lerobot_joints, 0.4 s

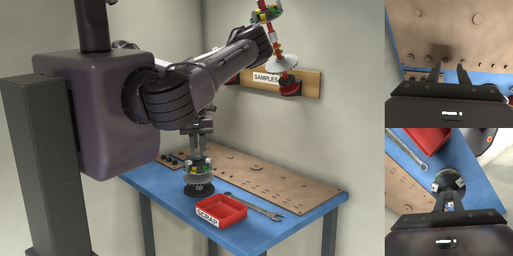R joints 106 1 -110 92 -70 15 133, 427 60 995, 0 0 -100, -74 67 0, 18. L joints 97 24 -124 65 -64 18 -54, 600 220 923, 0 0 -100, -13 -99 0, 40. Torso joints 790. Base. Camera -411 -786 1472, 66 68 -31, 70 -71 -5
{"right_j1.pos": 105.8, "right_j2.pos": 1.0, "right_j3.pos": -109.5, "right_j4.pos": 92.0, "right_j5.pos": -70.1, "right_j6.pos": 14.8, "right_j7.pos": 132.9, "right_grip.pos": 17, "left_j1.pos": 97.5, "left_j2.pos": 24.3, "left_j3.pos": -123.8, "left_j4.pos": 65.1, "left_j5.pos": -64.2, "left_j6.pos": 18.2, "left_j7.pos": -54.2, "left_grip.pos": 36, "t1.pos": 790.2, "forward.pos": 0.0, "left.pos": 0.0, "turn_left.pos": 0.0}

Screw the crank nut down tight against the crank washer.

{"right_j1.pos": 105.2, "right_j2.pos": 1.1, "right_j3.pos": -109.1, "right_j4.pos": 91.7, "right_j5.pos": -70.6, "right_j6.pos": 14.4, "right_j7.pos": 143.5, "right_grip.pos": 27, "left_j1.pos": 97.4, "left_j2.pos": 24.3, "left_j3.pos": -123.8, "left_j4.pos": 65.0, "left_j5.pos": -64.2, "left_j6.pos": 18.2, "left_j7.pos": -54.2, "left_grip.pos": 36, "t1.pos": 790.6, "forward.pos": -0.1, "left.pos": 0.1, "turn_left.pos": 0.0}
